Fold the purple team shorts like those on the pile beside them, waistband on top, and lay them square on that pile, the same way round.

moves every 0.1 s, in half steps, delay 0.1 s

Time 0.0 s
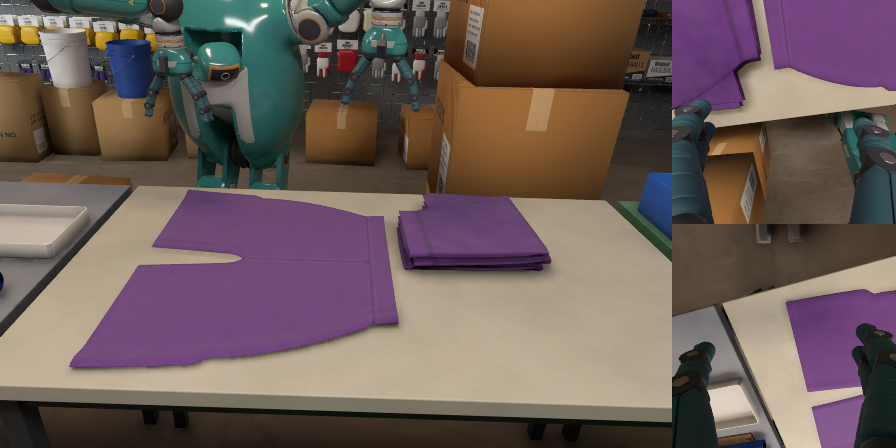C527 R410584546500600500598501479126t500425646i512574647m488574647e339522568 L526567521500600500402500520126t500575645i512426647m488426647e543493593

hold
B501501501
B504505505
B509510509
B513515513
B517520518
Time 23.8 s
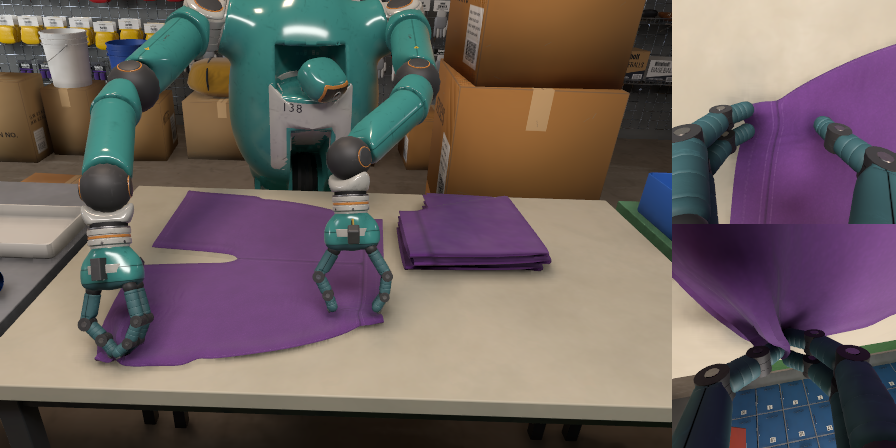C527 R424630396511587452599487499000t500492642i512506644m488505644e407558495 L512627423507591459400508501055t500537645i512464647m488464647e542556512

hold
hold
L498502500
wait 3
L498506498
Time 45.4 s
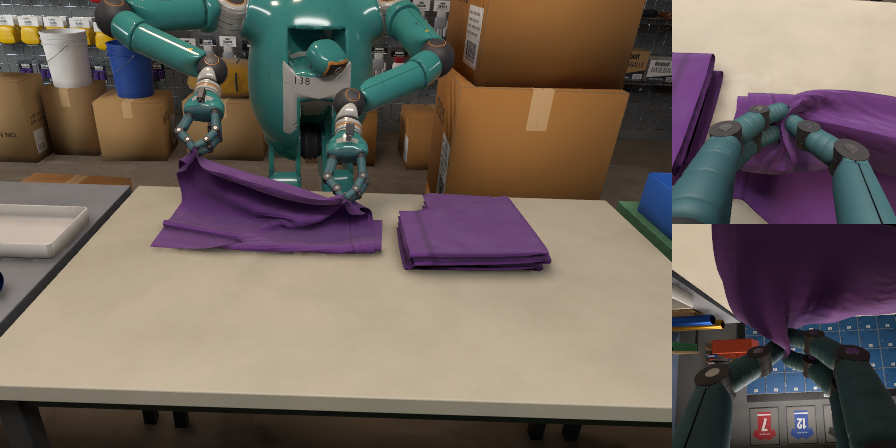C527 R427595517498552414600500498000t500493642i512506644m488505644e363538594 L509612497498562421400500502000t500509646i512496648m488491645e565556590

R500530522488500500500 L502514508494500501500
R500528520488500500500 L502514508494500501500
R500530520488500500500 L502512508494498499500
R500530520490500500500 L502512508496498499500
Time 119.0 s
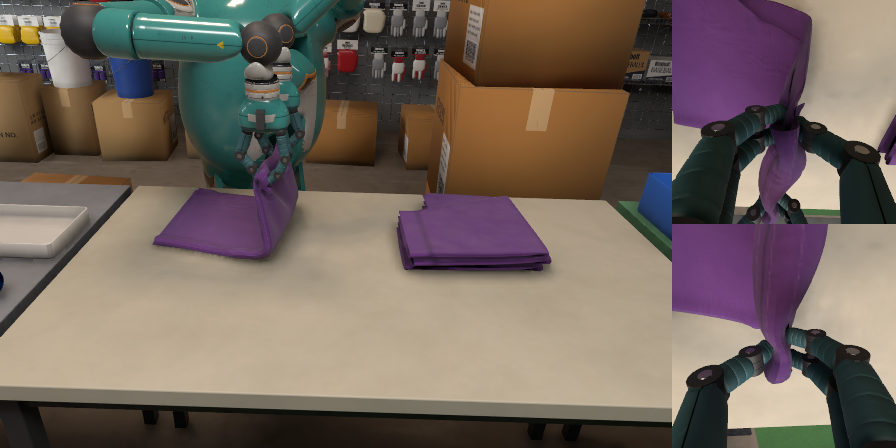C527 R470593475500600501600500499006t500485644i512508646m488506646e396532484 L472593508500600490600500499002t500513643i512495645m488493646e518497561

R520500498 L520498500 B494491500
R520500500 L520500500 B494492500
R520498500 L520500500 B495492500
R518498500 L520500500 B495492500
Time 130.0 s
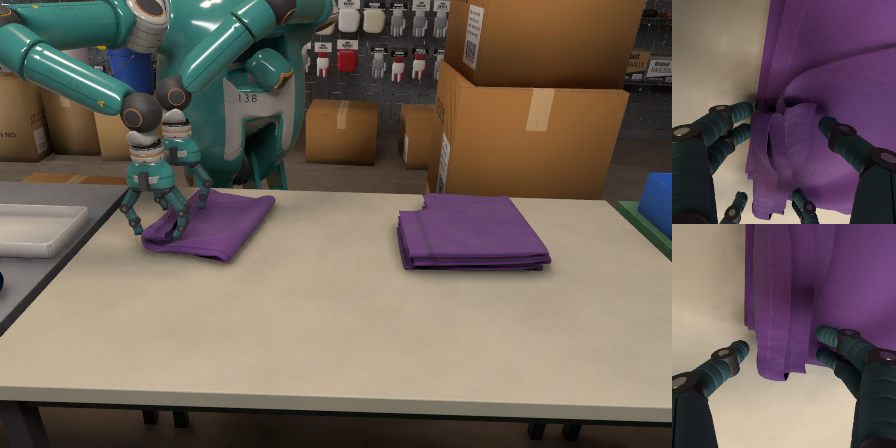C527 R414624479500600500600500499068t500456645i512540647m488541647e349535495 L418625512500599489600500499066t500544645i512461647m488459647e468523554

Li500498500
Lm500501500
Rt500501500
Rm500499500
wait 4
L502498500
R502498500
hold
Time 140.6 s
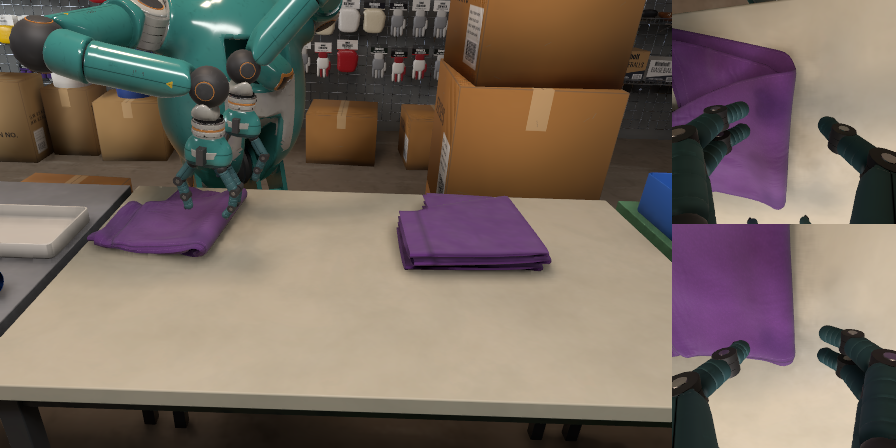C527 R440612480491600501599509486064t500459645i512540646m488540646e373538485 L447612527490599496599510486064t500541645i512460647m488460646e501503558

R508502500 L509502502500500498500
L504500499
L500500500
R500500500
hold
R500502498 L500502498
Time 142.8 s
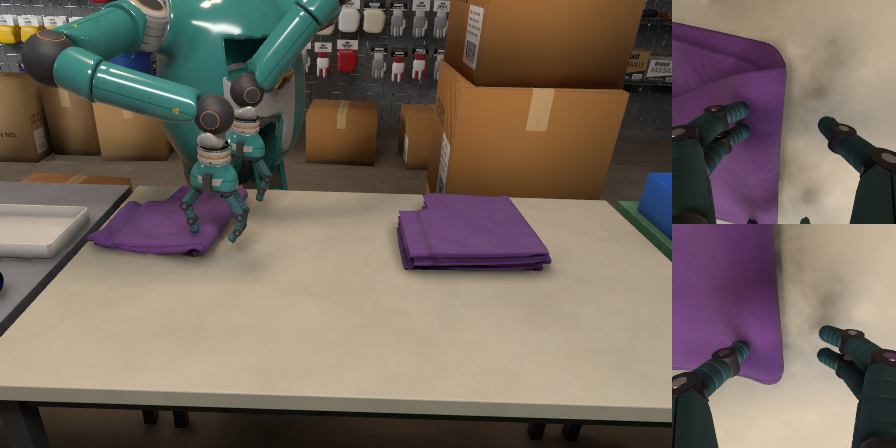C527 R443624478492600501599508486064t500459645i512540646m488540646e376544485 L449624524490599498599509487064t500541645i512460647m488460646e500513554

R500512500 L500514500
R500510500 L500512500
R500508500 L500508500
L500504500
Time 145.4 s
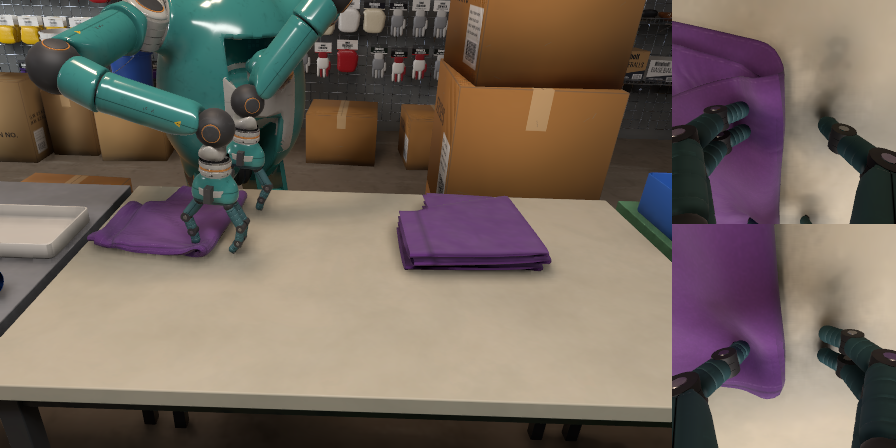C527 R442630478491600501599509486064t500459645i512540646m488539646e377547485 L449629524490599497599510487064t500541645i512460647m488460646e499517553

Rt500500501 L500504500
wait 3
R498504500t500505500i500495500m500495500 L500504500500500500500t500495500i500505500m500505500
R494504501 L496504501500500502500
R492504500500500500500i500495500m500495500 L494504501503500504500t500495500i500505500m500505500
R492504500500500502500t500505500i500495500m500495500 L494504501503500504500t500495500i500505500m500505500
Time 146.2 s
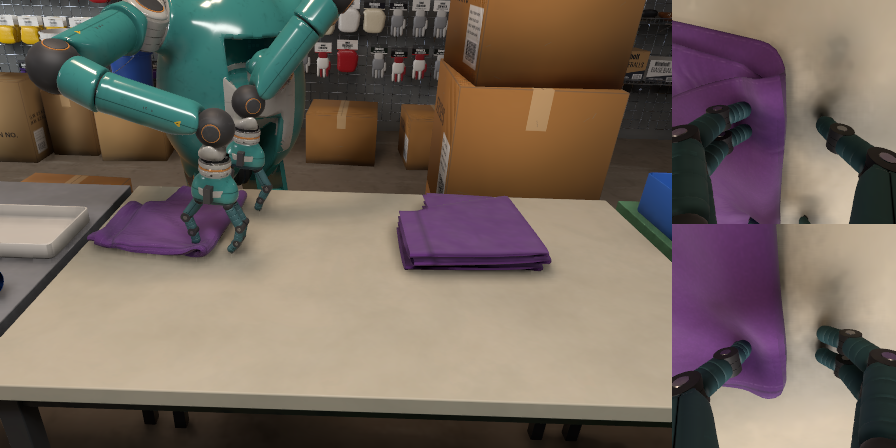C527 R442630478491600501599509487058t500461646i512537646m488537646e377547485 L448629524488599497598511487058t500538645i512463647m488463646e499517553

R494504501t500505500i500495500m500495500 L494506501501500504500t500495500i500505500m500505500
R494504501500500502500t500505500i500495500m500495500 L494506501501500504500t500495500i500505500
R492504500500500502500t500505500i500495500m500495500 L492504502501500506500t500495500i500505500m500504501
R492504500500500502500t500505500i500495500m500495500 L492504502501500506500i500505500m500504501
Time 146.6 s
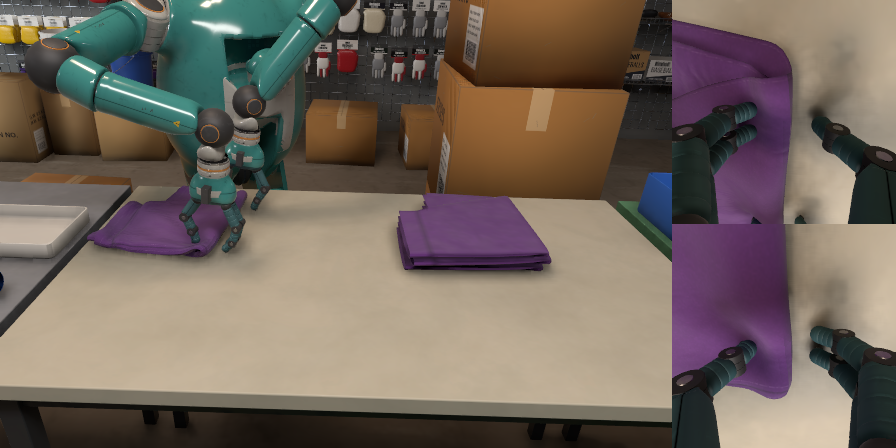C527 R440630478489599501598511487048t500466645i512531646m488531646e377547485 L447629525485599498598514487049t500534645i512468647m488467646e501518553

R492504502500500502500t500505500i500495500m500495500 L494504501501500504500t500496501i500505500m500504501
R494504501501500504500t500505500i500495500m500495500 L494504501501500504500t500496500i500505500m500505500
R494504499501500504500t500505500i500496500m500496500 L492504502501500506500t500495500i500505500m500505500
R494504499501500504500t500504500i500496500m500496500 L492504502501500506500t500495500i500505500m500505500
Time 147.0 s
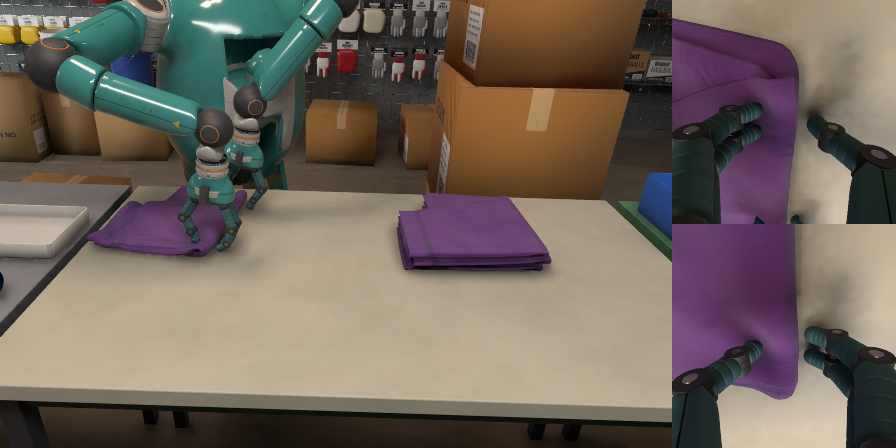C527 R439630478486599502598514487037t500472645i512526646m488526646e377547485 L446629525482598499598517487040t500530645i512473647m488472647e502519553

R492504502501500506500t500504500i500496500m500496500 L494504501501500506500t500496500i500505500m500504500
R492504502501500506500t500504500i500496500m500496500 L494504501502500508500t500496500i500505500m500504500
R494504501501500506500t500504500i500496500m500496500 L494504501502500508500t500496500i500505500m500504500
R494504501501500506500t500504500i500496500m500496500 L492504502501500506500t500496500i500505500m500504500
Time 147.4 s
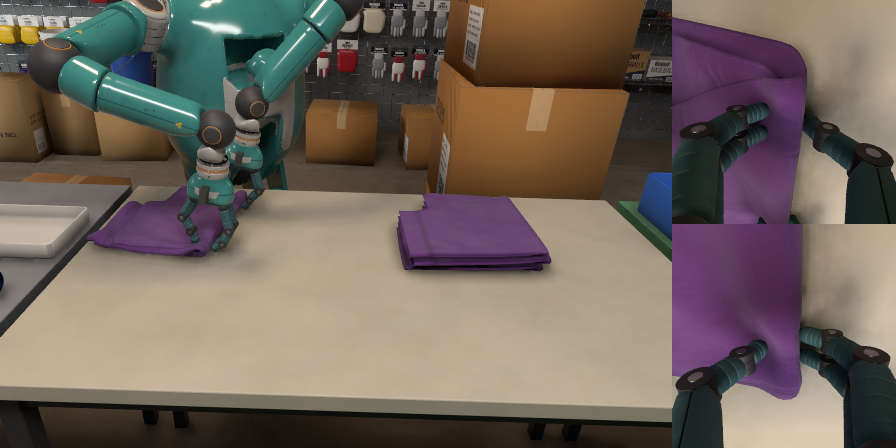C527 R438630478483598502598518487028t500477645i512522646m488521646e378547485 L444629525478598499597522487029t500524645i512479647m488478646e504521554

R492504502501500504500t500504500i500496500m500496500 L492504502501500506500t500496501i500505500m500504501
R492504500t500504500i500496500m500496500 L492502502t500496501i500505500m500504501
R494504499500500502500t500504500i500496500m500496500 Lt500496500i500505500m500504500
Ri500495500m500495500 L496504501t500495500i500506500m500505500
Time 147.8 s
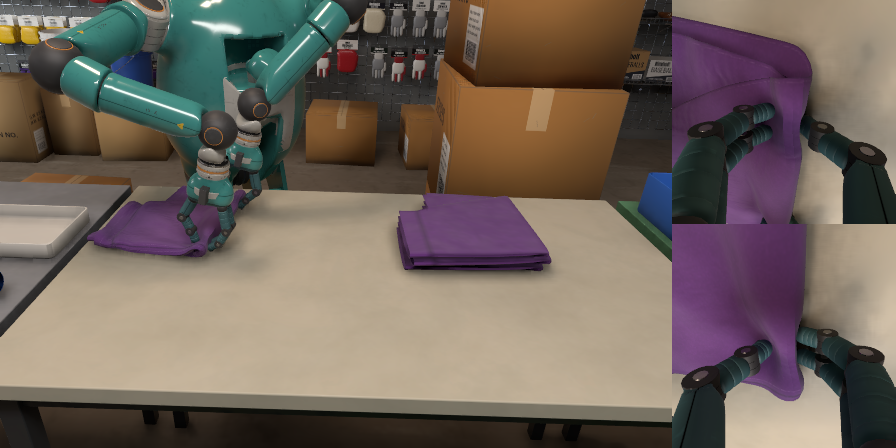C527 R437630479480598503597520487020t500481645i512518646m488518646e379547485 L443629525474597500596526487019t500520646i512484647m488482647e506522554

R496506501t500504500i500495500m500495500 Lt500494500i500506500m500505500
Rt500504500i500495500m500495500 Li500506500m500505500
Rt500499500i500494500m500494500 L498506500t500494499i500507499m500506500
Ri500494500m500494500 Lt500499499i500508499m500506500
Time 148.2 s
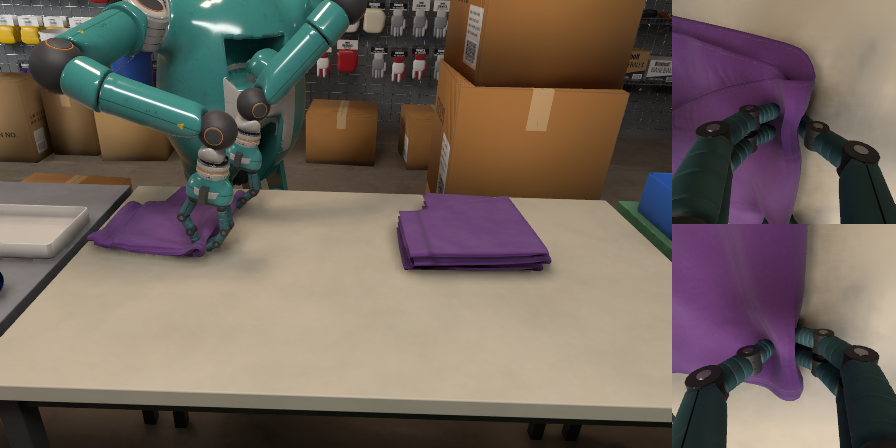C527 R436630479479598503597521487016t500482646i512516647m488515647e379547485 L443629525474597500596526487013t500517646i512488648m488485647e506522554

Ri500493499m500493499 Lt500499499i500508499m500502499
Ri500492499m500492499 L500504502i500509499
Ri500492499m500492499 Lt500493498i500507497m500506498
R498504498t500501500 L502506500t500481492i500516492m500515494
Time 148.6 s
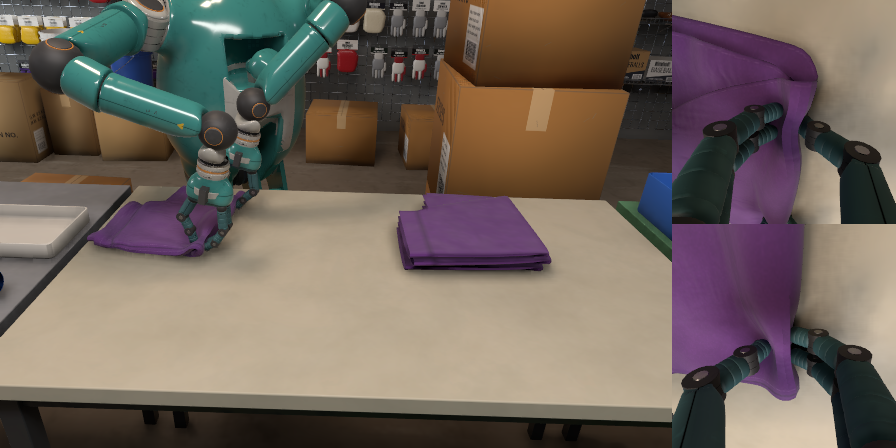C527 R436630479479598503597521487015t500479646i512511648m488511648e379547485 L442629525474596500596526487012t500518646i512492649m488487647e506522554

Ri500492499m500492499 Lt500470484i500523486m500524489
Ri500492499m500492499 Lt500468481i500526485m500526487
R496504501t500503499i500496498m500496498 Li500525485
Rt500515494i500489494m500489494 Lt500471483
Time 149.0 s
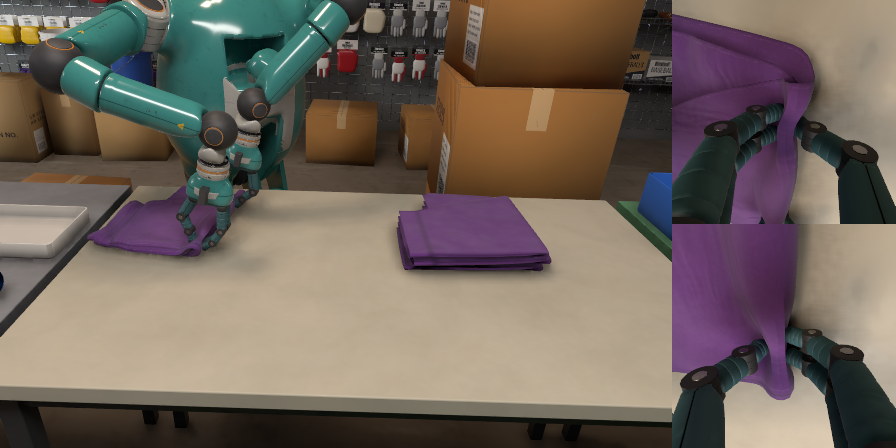C527 R436630479479598503597521487013t500477646i512507648m488506648e379547485 L442629525474596500596526487004t500513644i512494647m488490646e506522554

Rt500528488i500480489m500480489
Rt500535482i500474485m500474485
Rt500532483i500476486m500476486
hold
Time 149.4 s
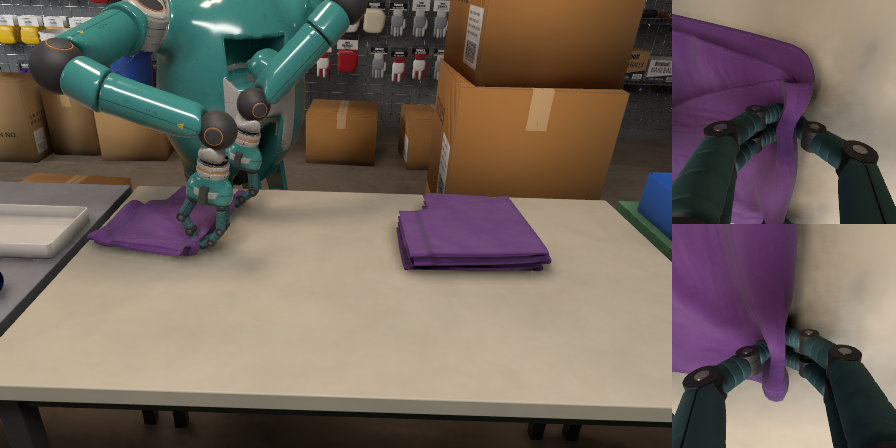C527 R436630479479598503597521487004t500482645i512503646m488503646e379547485 L442629525474596500596526487003t500513644i512494647m488491646e506522554

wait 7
R498498498 L500500502
R500492498 L502494502
R500488500 L502488502
R502482500 L502484502
R502478500 L502478500
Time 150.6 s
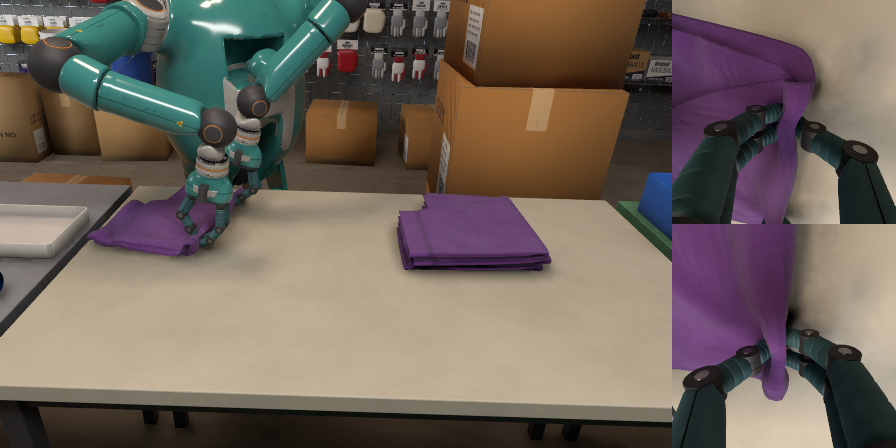C527 R436628479479598503597521487004t500482645i512503646m488503646e378546484 L443627525474597500596526487003t500513644i512494647m488492646e506521554

R502476500 L504474499m500522488
R502474500 L504474499500500498500
R502474500 L502474500499500496500
R502472500500500498500 L502472500
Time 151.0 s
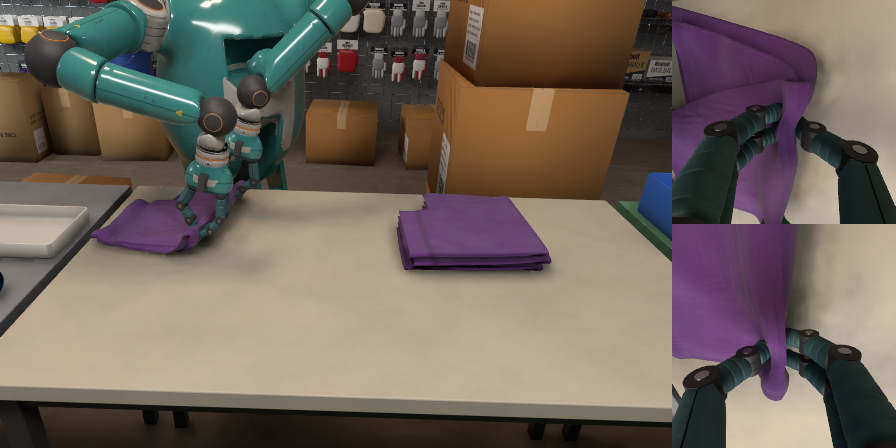C527 R437623479479598503597521487004t500482645i512503646m488503646e378544484 L443622525475597500596525487002t500512644i512494647m488492646e507517555

R502470500 L502470500499500496500
R502470500500500498500 L502470500499500496500
R502470500500500498500 L502470500501500496500
R502470500500500498500 L502472500501500496500
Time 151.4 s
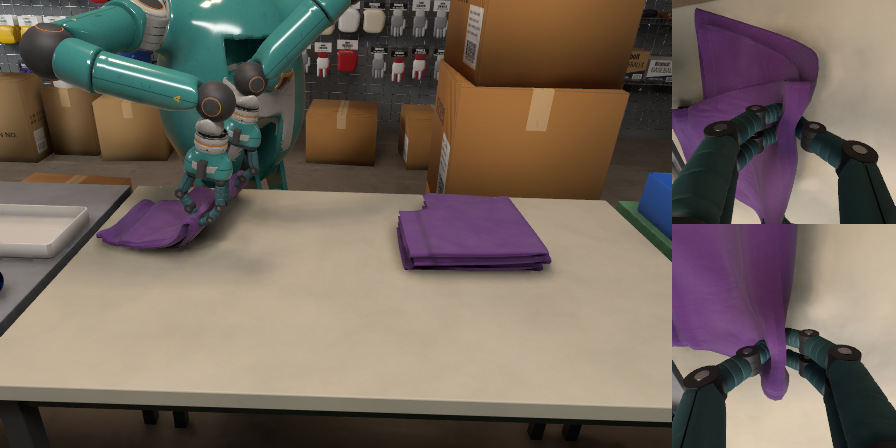C527 R437616479481598502597519487004t500482645i512503646m488503646e376541484 L444615525477597499597522487002t500512644i512494647m488492646e507511556

R502470500499500496500 L502470498499500496500
R502472500 L502472500499500494500
R502472500500500498500 L502472500
R502474500 L502474500499500496500
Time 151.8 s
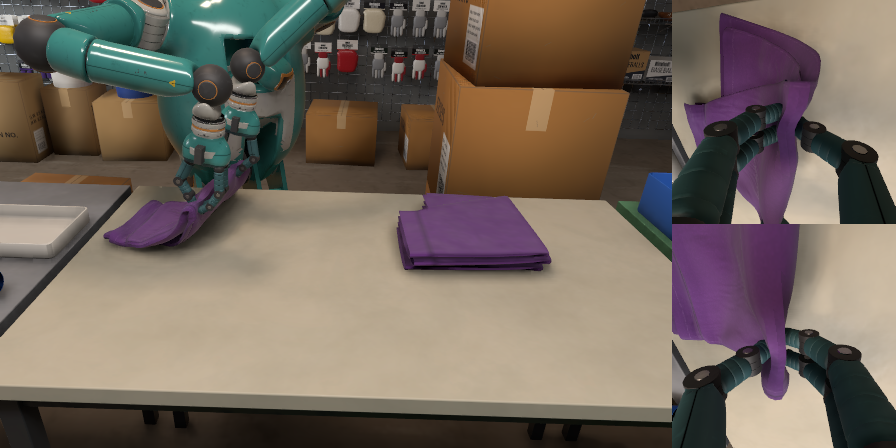C527 R438609478483599502598517487004t500482645i512503646m488503646e375537485 L444609524481598499597519487002t500513644i512494647m488492646e506506558

R502474500502500498500 L502476500499500496500
R502476500 L500478500499500496500
R500478500500500498500 L502480500501500496500
R500482500 L502482500
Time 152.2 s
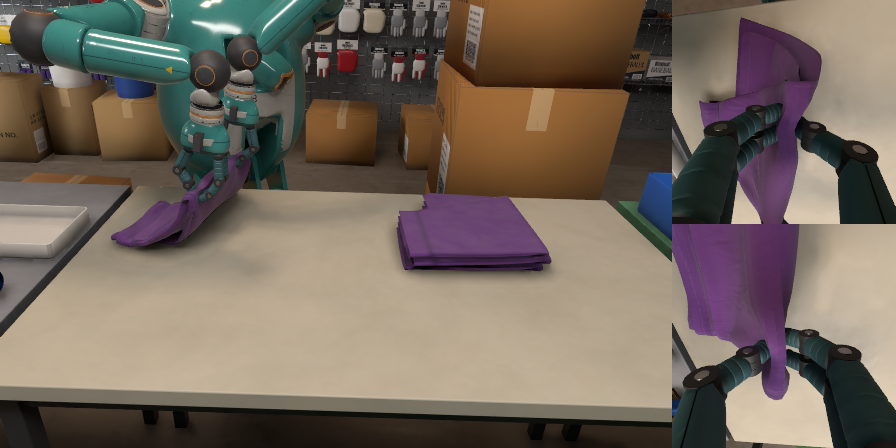C527 R438604478485599502598515487004t500482645i512503646m488503646e374535485 L445604524484599499598516487002t500513644i512494647m488492646e505502559

R502484500500500498500 L502486500500500498500
R502486500 L500488500
R500490500 L500490500500500498500
R500494500 L500494500
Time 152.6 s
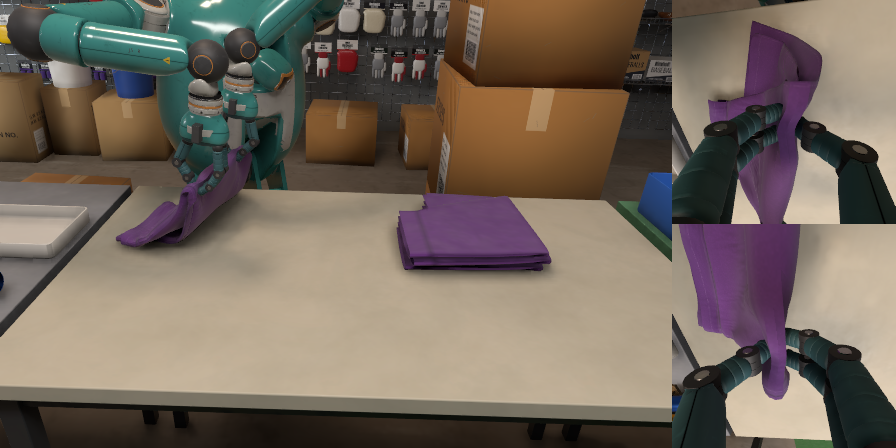C527 R438600478486599502598514487004t500482645i512503646m488503646e373533485 L445600524486599499598514487002t500513644i512494647m488492646e505500560

hold
hold
hold
hold
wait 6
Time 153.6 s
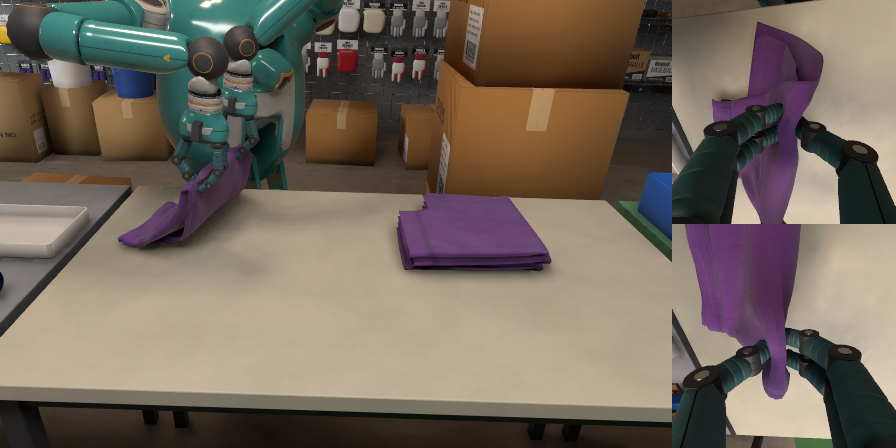C527 R438599478486599502598514487004t500482645i512503646m488503646e373533485 L445599524486599499598513487002t500513644i512494647m488492646e505500560

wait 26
R500494500 L500494500
R498488500 L498488500500500498500
R498484498500500498500e494484503 L498484500
R498482498 L498482500
R498478498 L498478498
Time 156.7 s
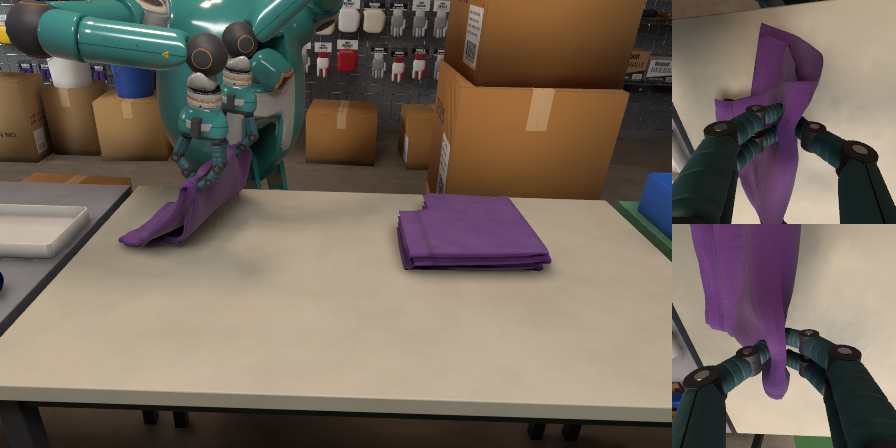C527 R438597478487599502598513487004t500482645i512503646m488503646e372531485 L445597524487599499598513487002t500513644i512494647m488492646e504498561

R498476500500500498500 L498476498500502498500
R496472499 L498472498
R496470499 L496470499
R496470499500502498500 L498470500500500498500
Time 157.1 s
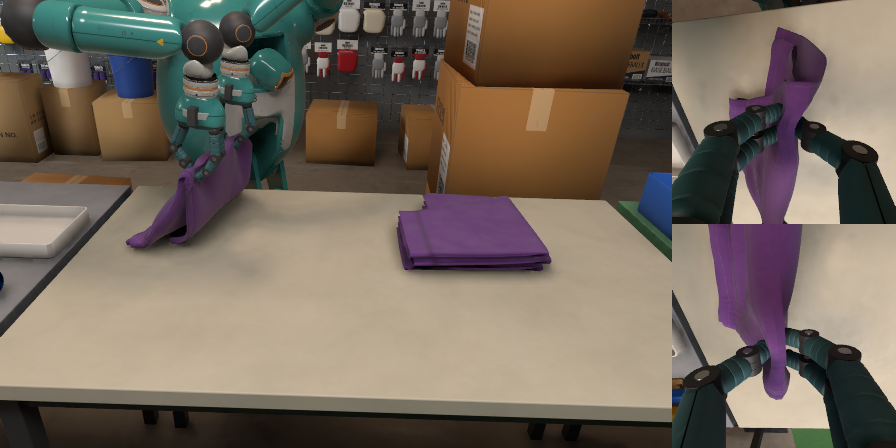C527 R438592478488599501598512487004t500482645i512503646m488503646e371528486 L444592524488599499598512486002t500513644i512494647m488492646e504496562

R496468501 L498468500
R496466501 L496466499500500498500
R496466499500500498500 L496466499499500496500
R496466499 L496466499
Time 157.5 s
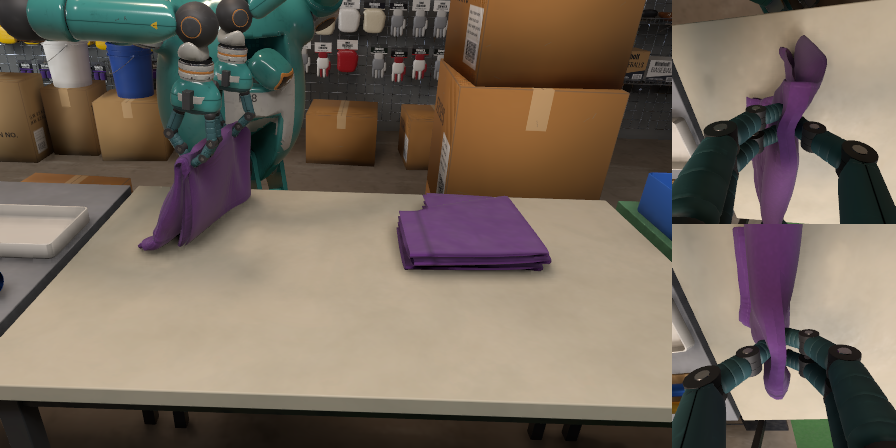C527 R437585478489599501598511486004t500482645i512503646m488503646e369525487 L444585524489599498598511486002t500513644i512494647m488493646e504492564

R496464499500500498500 L496466499500502498500
R496464499 L498464498500502498500
R496464499502502498500 L496464499
R496464499 L496466501500500498500
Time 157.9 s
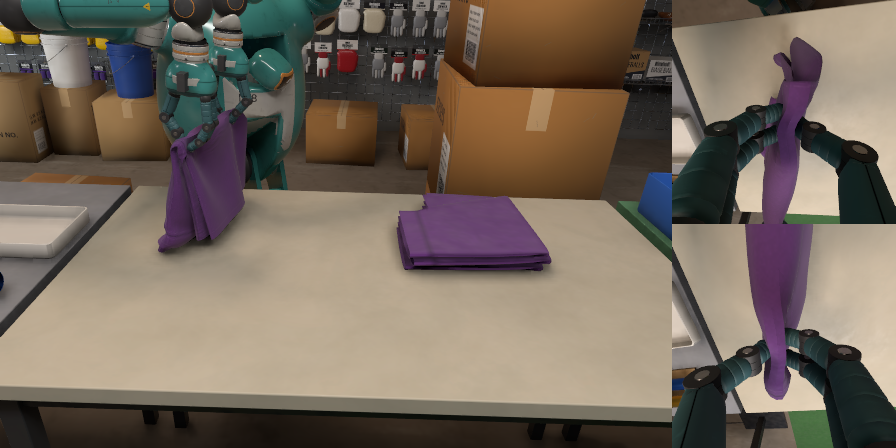C527 R436577478491600501598509486004t500482645i512503646m488503646e367522488 L443578523491600498598509485002t500513644i512494647m488493646e503489566

R496466501500500498500 L496466501499500496500
R496468501 L496466499
R496468499500500498500 L496468499500502498500
R496468499 L498470498
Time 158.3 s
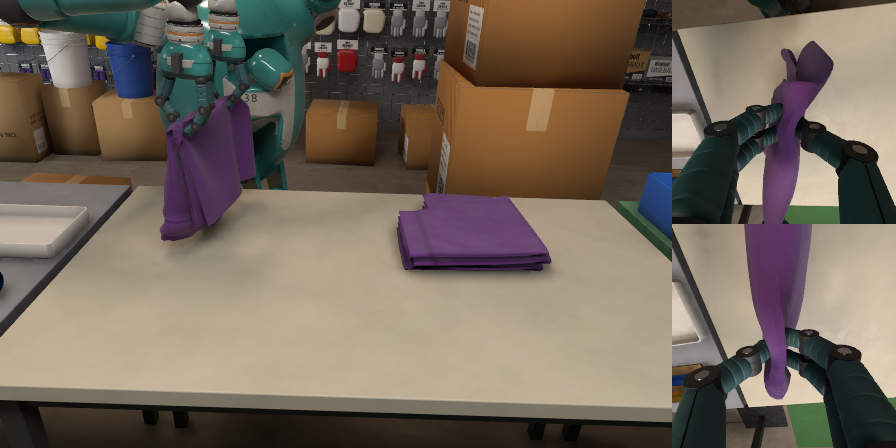C527 R435570478492600501599508485004t500482645i512503646m488503646e366520489 L442570523493600498599507485002t500513644i512494647m488493646e502485568

R496470499500502498500 L498470498500500498500
R498472498 L498472500
R498474500 L498474500500500498500
R498478500 L498478498
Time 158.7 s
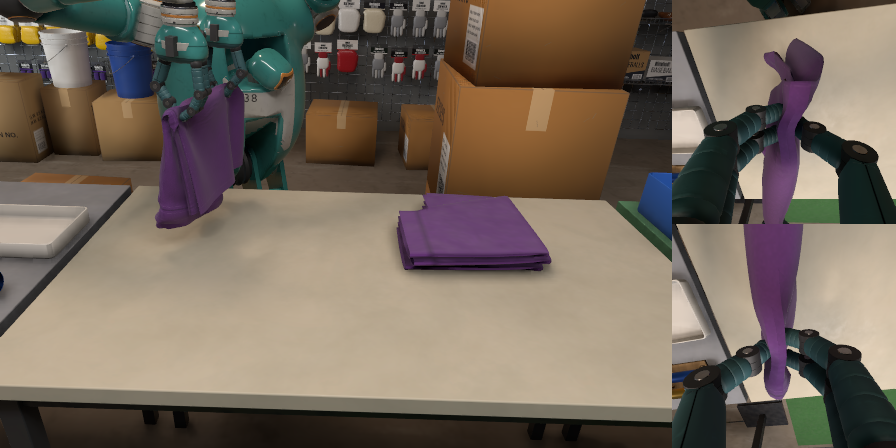C527 R434563477494600501599506484004t500482645i512503646m488503646e365517489 L441564523494600498599506484002t500513644i512494647m488493646e501483569

R498480498500500498500 L498480498
R498484498 L498482500500500498500
R498486500 L498486500
hold
